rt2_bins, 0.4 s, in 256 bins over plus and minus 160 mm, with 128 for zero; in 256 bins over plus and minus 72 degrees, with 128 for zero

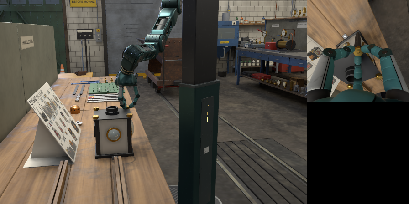R -69 486 184, 0 0 -100, -98 19 0, 18, tips 0 -17 151, 16 9 152, -15 9 152. Base. Camera -1084 1362 517, 68 -70 -23, -72 -69 -1

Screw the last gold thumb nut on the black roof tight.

0 127 128 128 128 129 157 214 128 118 132 140 135 133 116 135 133 128 128 128
